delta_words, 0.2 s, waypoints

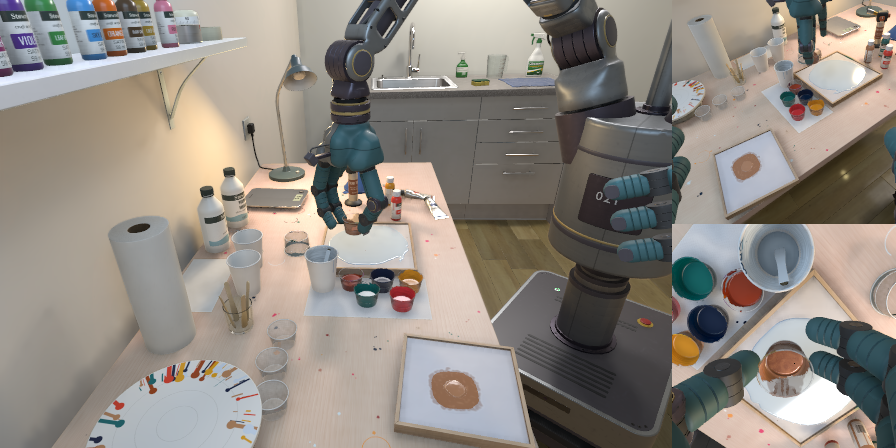R 23 431 857, 0 100 0, -66 0 75, 48, tips 0 -39 232, 37 33 234, 0 38 235, -37 139 224. L 399 233 492, -77 41 50, 60 16 79, 202, tips 0 120 232, 37 -117 234, 0 -117 234, -37 -117 234. Camera 571, -2 46 89, 100 4 0

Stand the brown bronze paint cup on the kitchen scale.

R left 27 down 2 away 49 tipaway 1 cw 1 close 15t500503499i500499500m500495499r500500500 L right 0 tipaway 0
